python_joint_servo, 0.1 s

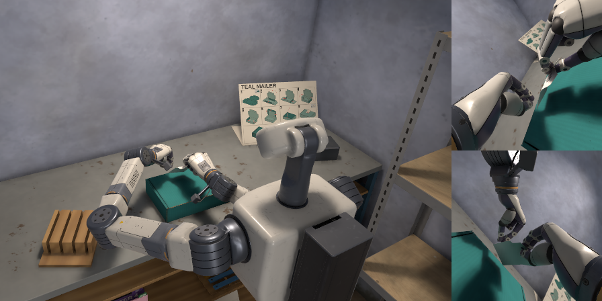R joints 30 13 -48 111 142 61 -140, 621 -22 1006, 82 -12 -56, 57 26 78, 0, tips 17 43 124, 23 56 123, 8 49 124, -10 43 56, -22 41 51. L joints 70 30 -69 75 95 -37 -28, 696 30 973, 23 -35 -91, -49 76 -42, 0, tips 15 -41 124, 24 -50 125, 7 -50 125, -9 -42 60, -21 -40 54. Torso joints 678. Base. Camera -527 625 1923, 69 -49 -54, -53 -84 8
right.servo_j([0.529, 0.218, -0.842, 1.945, 2.477, 1.062, -2.445])
right.gripper.move(0.000)
right.move_thumb(0.017, 0.043, 0.124)
right.move_index(0.023, 0.056, 0.123)
right.move_middle(0.008, 0.049, 0.124)
right.move_ring(-0.010, 0.043, 0.056)
right.move_little(-0.022, 0.041, 0.051)
left.servo_j([1.222, 0.527, -1.200, 1.307, 1.659, -0.647, -0.487])
left.gripper.move(0.000)
left.move_thumb(0.015, -0.041, 0.124)
left.move_index(0.024, -0.050, 0.125)
left.move_middle(0.007, -0.050, 0.125)
left.move_ring(-0.009, -0.042, 0.060)
left.move_little(-0.021, -0.040, 0.054)
torso.move(0.678)
base.move(0.000, 0.000, 0.000)

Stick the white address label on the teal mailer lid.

right.servo_j([0.563, 0.217, -0.887, 1.928, 2.457, 1.126, -2.492])
right.move_thumb(0.014, 0.064, 0.114)
right.move_index(0.021, 0.046, 0.119)
right.move_middle(0.005, 0.039, 0.118)
right.move_little(-0.021, 0.041, 0.051)
left.servo_j([1.223, 0.527, -1.201, 1.307, 1.658, -0.648, -0.486])
left.move_thumb(0.015, -0.045, 0.123)
left.move_index(0.023, -0.048, 0.124)
left.move_middle(0.007, -0.048, 0.124)
left.move_ring(-0.010, -0.041, 0.060)
left.move_little(-0.020, -0.039, 0.055)
